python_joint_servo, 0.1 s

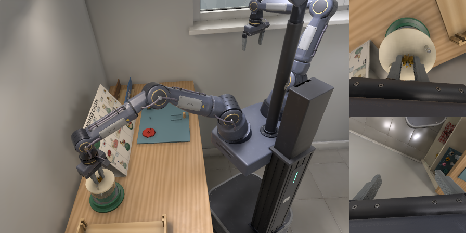R joints 2 4 15 98 -21 83 16, 381 -230 338, 0 0 -100, 0 100 0, 110. L joints 69 44 -32 43 22 77 -66, 140 797 141, 0 0 -100, -42 91 0, 23. Torso joints 580. Base. Camera -600 794 1001, 68 -34 -65, -50 -86 -7
right.servo_j([0.031, 0.066, 0.254, 1.713, -0.360, 1.455, 0.284])
right.gripper.move(0.110)
left.servo_j([1.213, 0.768, -0.560, 0.747, 0.391, 1.349, -1.150])
left.gripper.move(0.023)
torso.move(0.580)
base.move(0.000, 0.000, 0.000)

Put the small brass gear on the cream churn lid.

left.servo_j([1.211, 0.763, -0.560, 0.759, 0.391, 1.338, -1.154])
left.gripper.move(0.038)
